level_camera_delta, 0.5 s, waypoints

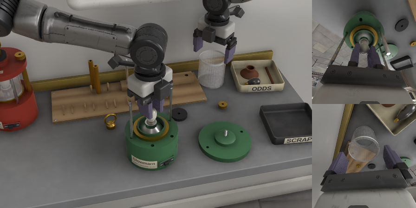R 168 683 1034, 0 100 0, 80 0 -60, 94. L -15 642 734, 1 100 0, 71 -1 70, 24. Base. Camera 786, 0 65 76, 100 0 0

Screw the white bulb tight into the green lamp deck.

R500499500 L501500501500635500495 B500500500
